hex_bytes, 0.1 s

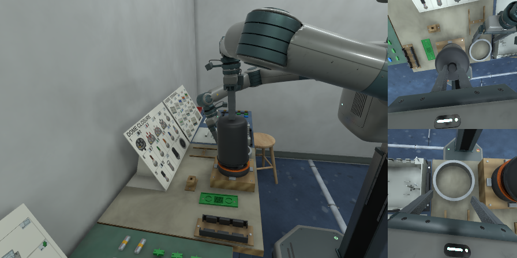R 147 538 987, 40 91 -15, -35 0 -94, 122. L 142 298 778, 5 100 -1, 24 0 97, 27. Base. Camera 601, -2 41 91, 100 4 0

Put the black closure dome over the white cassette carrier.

8008008008008008000C4800800800800800800E3C800800800
